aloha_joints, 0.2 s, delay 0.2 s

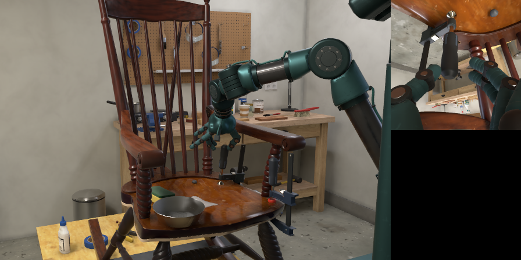R joints -42 23 89 43 46 -48, 574 264 1083, 46 -23 -86, 58 81 10, 38, tips 0 -30 144, 35 100 131, 12 26 146, -12 26 146, -35 100 131. Camera -694 955 1392, 89 -41 -17, -42 -91 0
[-0.736, 0.408, 1.560, 0.757, 0.798, -0.836, 0.30, 0.000, -0.030, 0.144, 0.035, 0.100, 0.131, 0.012, 0.026, 0.146, -0.012, 0.026, 0.146, -0.035, 0.100, 0.131]

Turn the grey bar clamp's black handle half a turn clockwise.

[-0.639, 0.349, 1.707, 0.507, 0.656, -0.893, 0.31, 0.000, -0.030, 0.144, 0.035, 0.103, 0.128, 0.012, 0.027, 0.146, -0.012, 0.027, 0.146, -0.035, 0.103, 0.128]
